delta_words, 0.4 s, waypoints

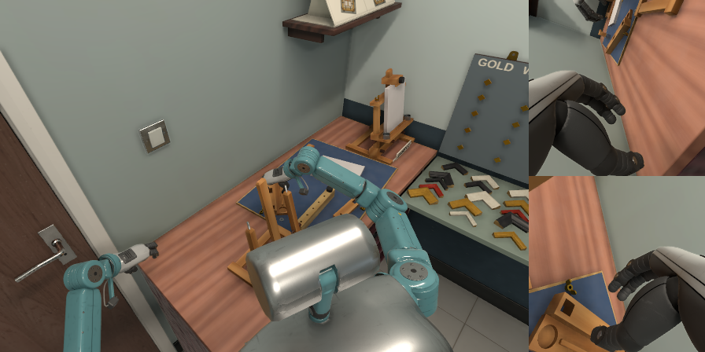R -5 768 841, 1 94 34, -98 -5 17, 47, tips 15 16 124, 24 78 125, 6 78 125. L -420 796 570, -18 88 44, -71 20 -68, 50, tips 15 -14 124, 24 -80 125, 6 -79 125. Base. Camera 1696, -4 64 77, 100 6 0

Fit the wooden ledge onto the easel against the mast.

R right 0 open 1t500500500i500500500m500501500 L right 0 close 1t500500500i500500500m500500500 B496506514
